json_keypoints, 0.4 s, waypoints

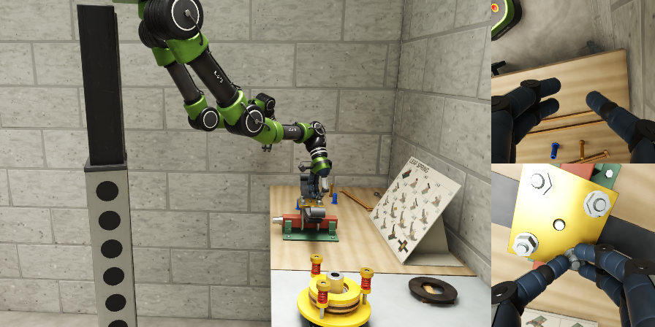R 615 -39 982, 0 5 -100, -9 99 5, 6, tips 0 -12 143, 12 10 145, -12 12 147. L 604 482 1068, -2 -3 -100, 61 79 -3, 25, tips 0 22 146, 12 -21 146, -12 -21 146. Base. Camera -45 -1309 1435, 28 93 -23, 96 -28 1
{"right": {"points": [615.7, -44.8, 1101.9, 616.4, -51.8, 981.4, 614.1, -26.3, 982.6], "thumb": [0.0, -12.1, 143.3], "index": [11.5, 9.6, 144.6], "middle": [-11.5, 11.5, 147.2]}, "left": {"points": [606.0, 485.6, 1187.7, 617.8, 500.1, 1067.0, 589.9, 464.3, 1068.5], "thumb": [0.0, 21.6, 145.5], "index": [11.5, -20.6, 146.3], "middle": [-11.5, -21.0, 146.4]}, "base": [0.0, 0.0, 0.000]}

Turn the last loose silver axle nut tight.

{"right": {"points": [616.2, -43.6, 1097.5, 616.2, -49.6, 977.2, 615.9, -29.7, 977.9], "thumb": [0.0, 20.9, 121.4], "index": [11.5, -11.8, 132.5], "middle": [-11.5, -25.6, 123.4]}, "left": {"points": [606.7, 485.7, 1187.5, 618.3, 500.1, 1066.8, 590.4, 464.3, 1068.3], "thumb": [0.0, 21.7, 145.2], "index": [11.5, -20.5, 146.3], "middle": [-11.5, -21.3, 146.4]}, "base": [0.1, 0.0, 0.000]}
